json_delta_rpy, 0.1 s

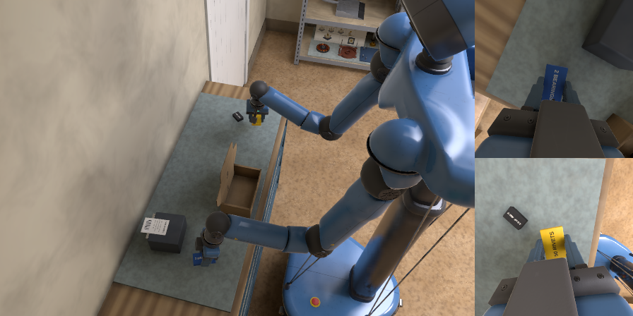R 512 -381 78, 6 -24 -97, -97 -23 0, 41. L 533 310 77, 22 9 -97, 39 -92 0, 40. Base. Camera 280 836 1336, 16 -60 -78, -97 -26 0

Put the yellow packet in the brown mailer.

{"right": {"position": {"x": -0.1, "y": 14.2, "z": 1.7}, "rotation": {"roll": 0.2, "pitch": 0.5, "yaw": 3.0}, "grip": 0.43}, "left": {"grip": 0.40}}
